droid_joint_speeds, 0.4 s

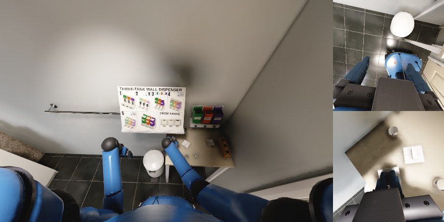R joints -31 13 70 -32 -68 70, 555 -53 57, 48 -27 -83, -51 -86 -1, 13. L joints 17 -8 121 2 -107 -16, 383 301 166, 10 0 -99, 0 -100 0, 94. Torso joints 800. Base. Camera 111 4 925, 67 2 -74, 3 -100 0

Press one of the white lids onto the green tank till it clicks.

[0.15, -0.56, 1.17, 0.17, -0.21, -0.62, 1.00, 0.01, 0.01, -0.02, 0.00, 0.00, -0.01, 0.00, 0.000, 0.000, 0.000, 0.000]
